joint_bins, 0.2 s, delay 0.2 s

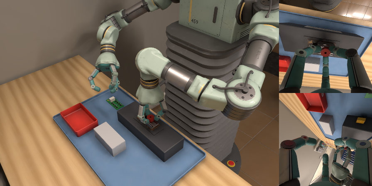R joints 45 45 -51 120 -143 66 79, 530 -96 155, 50 60 -62, -79 61 -5, 52, tips 0 -34 135, 29 17 135, -29 17 135. L joints 68 24 -72 104 -154 129 158, 467 85 105, -1 0 -100, -63 77 0, 26, tips 0 20 146, 18 -11 146, -19 -10 146. Torso joints 408. Base. Camera 882 572 725, -47 -62 -62, -77 63 -4

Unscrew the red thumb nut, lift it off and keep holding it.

128 128 128 128 128 128 128 93 128 128 128 128 128 128 128 128 128 138 130 114 129 145 109 58 49 128 128 128 128 128 128 128 128 128 128 128 128 128
